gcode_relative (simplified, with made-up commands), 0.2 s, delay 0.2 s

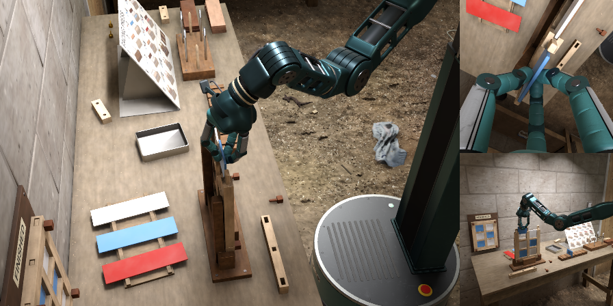R 607 339 1121, 14 0 -99, -99 -7 -14, 3, tips 0 -14 153, 7 4 152, -7 4 152. Base. Camera 662 1165 1926, -6 -72 -70, -100 9 -2

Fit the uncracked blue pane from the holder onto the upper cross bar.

G91 G1 X-0.5 Y-0.7 Z-11.3 A0.1 B-2.1 C0.1 S0.0
